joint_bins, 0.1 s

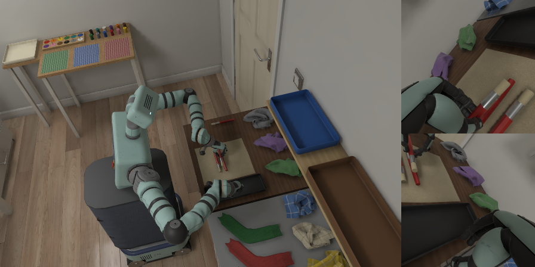R joints 78 99 -71 125 90 -46 39, 500 -288 853, 0 -1 -100, 88 47 0, 28, tips 12 19 105, 18 60 106, 4 60 105. L joints 90 35 -74 114 76 -109 126, 501 -15 807, 1 0 -100, -99 11 -1, 9, tips 13 -27 104, 17 -48 106, 3 -48 105. Torso joints 136. Base. Camera 283 -1055 2262, 8 64 -76, 97 -22 -9

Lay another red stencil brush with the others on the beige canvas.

128 128 128 128 128 128 128 89 128 128 128 128 128 128 128 128 128 128 125 126 126 129 125 134 0 128 128 128 128 128 128 128 128 128 128 128 128 128
